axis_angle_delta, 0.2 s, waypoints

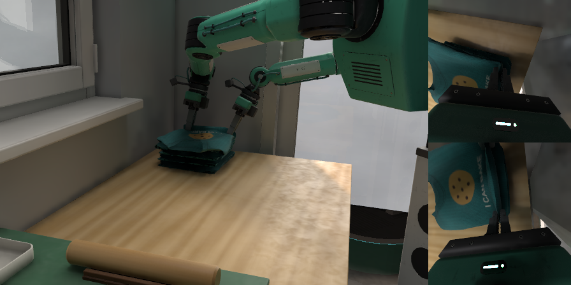R 659 124 848, 9 43 -90, 72 -66 -24, 5. L 761 236 849, -8 26 -96, 71 -66 -24, 7. Base. Camera -681 875 1219, 86 -44 -26, -45 -89 4

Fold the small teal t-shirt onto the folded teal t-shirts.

right position: 0.2 -0.2 -0.3; rotation: -0.83 0.34 -0.44 0.2; gripper: 0.0
left position: 0.2 -0.3 -0.2; rotation: 0.93 -0.29 -0.24 0.3; gripper: 0.6
base: 0.0 0.0 0.0
